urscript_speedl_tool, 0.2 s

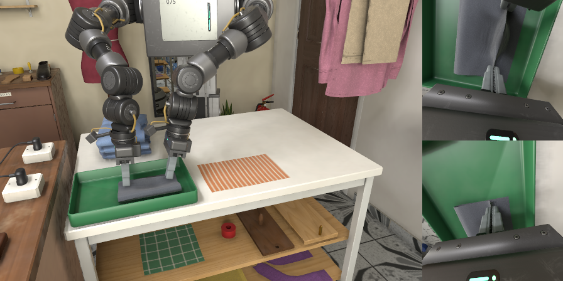R -256 468 780, -5 99 -10, -29 8 95, 2. L -136 468 815, -23 96 -15, -28 8 96, 2. Base. Camera 1313, -1 41 91, 100 2 0

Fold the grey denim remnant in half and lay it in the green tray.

speedl(in_tool([0.001, 0.001, 0.003, -0.03, 0.00, 0.01]), a=5) # right
rq_move(255) # right
speedl(in_tool([0.004, 0.002, 0.000, -0.01, -0.01, 0.00]), a=5) # left
rq_move(255) # left
set_base([0.000, 0.000, 0.00])
